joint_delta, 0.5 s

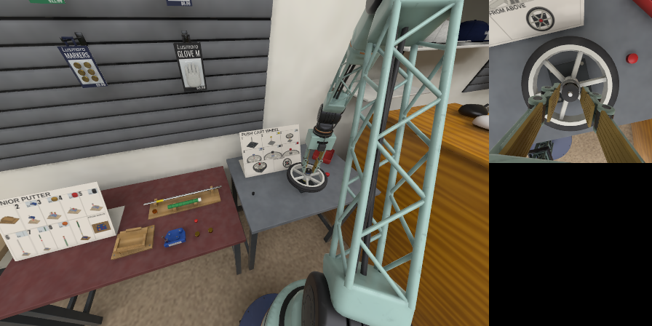R joints 34 39 112 0 29 168, 619 -394 141, 0 0 -100, -37 -93 0, 45. Torso joints 161. Camera 61 184 798, 72 -23 -66, -30 -95 0

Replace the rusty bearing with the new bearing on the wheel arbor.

R500500500499500293499
